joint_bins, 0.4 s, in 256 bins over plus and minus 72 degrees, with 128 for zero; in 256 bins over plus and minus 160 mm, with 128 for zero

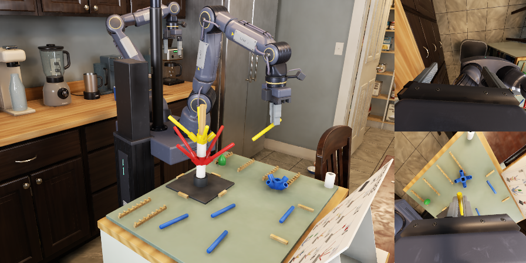R joints 53 -7 -39 93 1 70 110, 41 -592 262, 7 -4 -100, -40 -91 1, 11. L joints -33 -18 -6 99 -21 107 22, 249 250 407, 0 0 -100, 0 -100 0, 110. Torso joints 585. Base. Camera -842 -1180 580, 63 70 -33, 75 -66 2

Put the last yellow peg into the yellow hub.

135 105 118 136 130 133 120 0 128 128 128 128 128 128 128 255 128 128 128 128
